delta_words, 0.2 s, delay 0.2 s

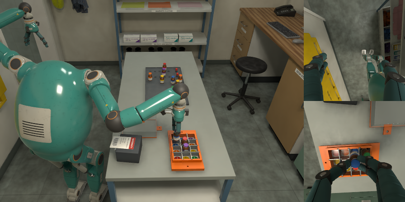R 119 799 813, -1 100 1, -1 -1 100, 14, tips 0 -16 145, 12 15 146, -12 15 146. L -782 646 1489, 0 100 0, 97 0 -24, 126, tips 0 75 145, 12 -74 147, -12 -74 147. Base. Camera 1772, 0 61 80, 100 0 0

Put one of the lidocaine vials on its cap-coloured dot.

R right 2 down 45 near 1 tipaway 2 close 14t500507497i500496499m500492497 L right 0 B500500500
